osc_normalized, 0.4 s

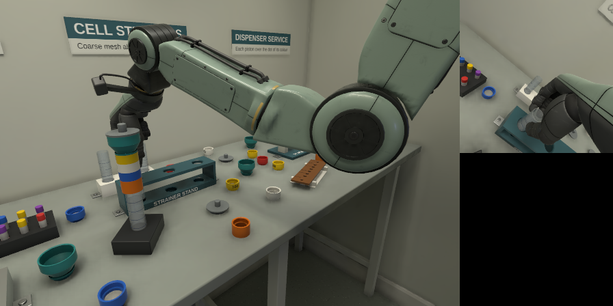R 674 20 124, 2 0 -100, 97 -24 2, 20, tips 20 35 148, 31 75 150, 8 74 150, -14 51 67. Base. Camera 186 356 320, 52 -79 -33, -84 -54 -3

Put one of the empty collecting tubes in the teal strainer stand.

[0.002, 0.001, -0.101, 0.000, 0.000, 0.000, 0.91, -0.003, 0.008, 0.002, 0.003, -0.008, -0.003, 0.000, 0.000, 0.000, 0.000, 0.000, 0.000, 0.000, 0.000, 0.000]
